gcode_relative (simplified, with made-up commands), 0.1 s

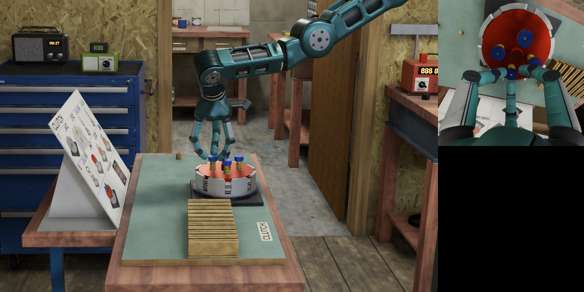R 592 79 128, 0 0 -100, 13 99 0, 26, tips 0 -17 150, 21 12 152, -19 11 152. Base. Camera 555 1655 597, 1 -96 -27, -100 -2 2

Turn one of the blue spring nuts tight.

G91 G1 X-1.8 Y0.2 Z9.4 A0.3 B0.0 C3.0 S25.1
M100 (thumb) 0.0 -1.7 0.6
